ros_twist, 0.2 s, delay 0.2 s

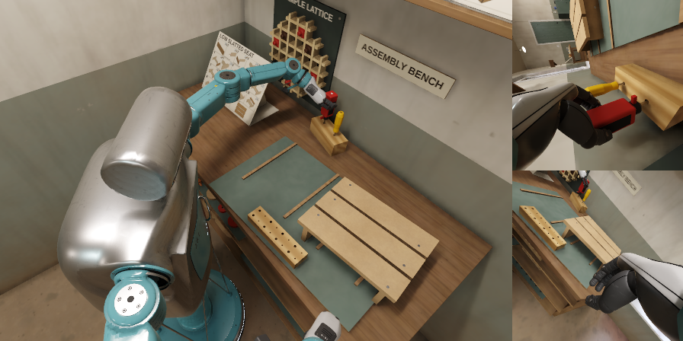R 417 -281 223, 1 0 -100, 70 71 1, 17, tips 15 30 124, 24 63 125, 7 63 125. L 627 601 185, 74 30 -60, -35 94 4, 36, tips 15 -21 124, 24 -72 126, 6 -71 125. Base. Camera 282 -412 959, 2 64 -77, 100 -4 0

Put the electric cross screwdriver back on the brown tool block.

right_twist: {linear: {x: 0.000, y: 0.000, z: 0.000}, angular: {x: 0.00, y: 0.00, z: 0.00}}
right_gripper: {position: 0.018}
right_thumb: {thumb_x: 0.000, thumb_y: 0.000, thumb_z: 0.000}
right_index: {index_x: 0.000, index_y: 0.000, index_z: 0.000}
right_middle: {middle_x: 0.000, middle_y: 0.000, middle_z: 0.000}
left_twist: {linear: {x: 0.000, y: -0.001, z: -0.003}, angular: {x: 0.00, y: 0.00, z: 0.00}}
left_gripper: {position: 0.022}
left_thumb: {thumb_x: -0.013, thumb_y: 0.138, thumb_z: 0.049}
left_index: {index_x: 0.008, index_y: -0.081, index_z: 0.022}
left_middle: {middle_x: 0.002, middle_y: -0.070, middle_z: 0.025}
cmd_vel: {linear: {x: 0.000, y: 0.000}, angular: {z: 0.00}}
